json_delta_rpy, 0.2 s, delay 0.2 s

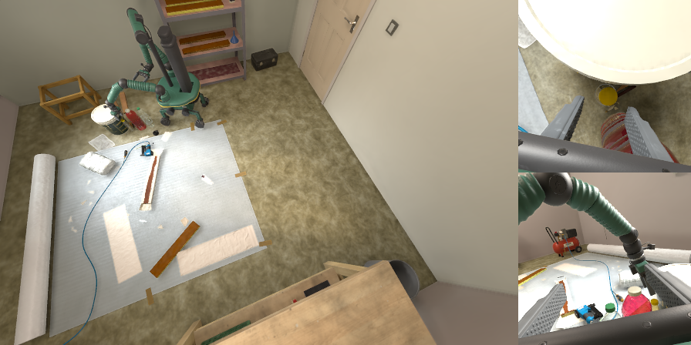R 383 16 523, 27 96 -7, 96 -27 6, 110. L 647 347 269, 24 -5 -97, -19 -98 0, 58. Base. Camera -1017 1707 2059, -2 -39 -92, -100 -5 5

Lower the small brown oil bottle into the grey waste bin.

{}
